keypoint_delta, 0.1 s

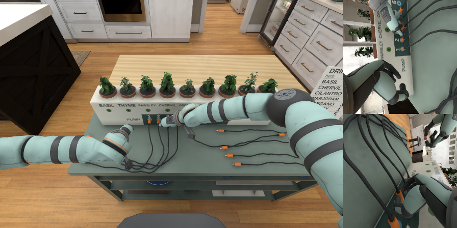R -17 589 433, 0 88 48, -100 0 -1, 3, tips 14 28 90, 15 49 91, 5 38 52. L -204 514 326, -57 77 29, -45 0 -89, 8, tips 14 -25 90, 15 -54 91, 5 -37 62. Base. Head 0 45. Camera 1411, 0 76 65, 100 0 0

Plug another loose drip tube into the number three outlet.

R499500504496500500505500500t501507497i501493496m500500500 L500500500t500500500i500501500m500500500 B500500500
